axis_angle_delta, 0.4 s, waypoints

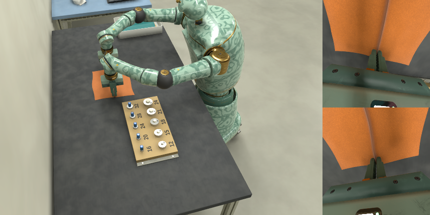R 678 -79 14, -1 0 -100, 100 -4 -1, 5. L 687 143 14, 0 0 -100, -100 4 0, 3. Base. Camera 732 1299 1078, -18 -67 -72, -97 26 0

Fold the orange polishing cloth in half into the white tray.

right position: 0.0 0.0 -0.4; rotation: 0.78 -0.63 0.05 0.2; gripper: 0.2
left position: 0.0 0.0 -0.3; rotation: 0.02 0.97 -0.25 0.2; gripper: 0.0
base: 0.0 0.0 0.0
